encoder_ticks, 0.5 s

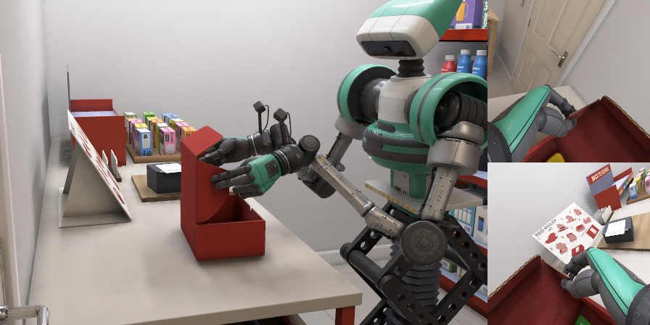R joints 20 18 -31 125 -30 -79 123, 551 -130 1066, 86 36 -37, 39 -92 1, 0, tips 16 39 124, 23 56 125, 5 53 125, -10 43 56, -22 42 51. L joints 23 16 -34 123 -31 -80 123, 553 108 1068, 85 -37 -37, -40 -92 -1, 0, tips 16 -36 124, 25 -51 126, 8 -50 125, -10 -43 56, -22 -42 51. Torso joints 294. Base. Camera 818 1285 1379, -26 -94 -22, -97 26 1
2275,2256,1694,3472,1703,1152,3447,0,16,39,124,23,56,125,5,53,125,-10,43,56,-22,42,51,2304,2232,1660,3450,1691,1134,3452,0,16,-36,124,25,-51,126,8,-50,125,-10,-43,56,-22,-42,51,294,0,0,2048

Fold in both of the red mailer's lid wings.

2278,2256,1690,3470,1712,1156,3442,14,16,31,124,24,65,125,5,63,125,-10,42,57,-21,41,52,2307,2230,1659,3447,1698,1134,3447,14,16,-28,124,26,-62,125,9,-60,125,-10,-43,57,-21,-41,52,294,0,0,2048
